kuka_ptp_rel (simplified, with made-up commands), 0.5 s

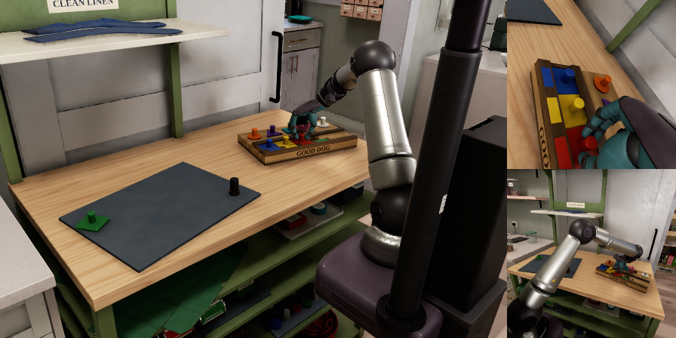R joints 32 42 -11 70 50 64 -93, 594 -271 63, 3 1 -100, 84 54 3, 18, tips 15 30 124, 24 63 125, 7 63 125, -10 40 63, -21 39 58. Torso joints 600. Base. Camera -322 758 625, 67 -59 -45, -66 -75 2

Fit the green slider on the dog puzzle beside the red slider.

PTP_REL {A1 -1.88, A2 -3.65, A3 -0.42, A4 1.04, A5 -1.29, A6 0.67, A7 3.61}
GRIP(29.7)
SET_thumb({thumb_x -0.2, thumb_y -6.4, thumb_z 0.0})
SET_index({index_x 0.0, index_y 6.2, index_z -0.6})
SET_middle({middle_x 0.0, middle_y 6.1, middle_z 0.0})
SET_ring({ring_x 0.1, ring_y 0.9, ring_z 1.0})
SET_little({little_x 0.2, little_y -0.6, little_z 1.0})
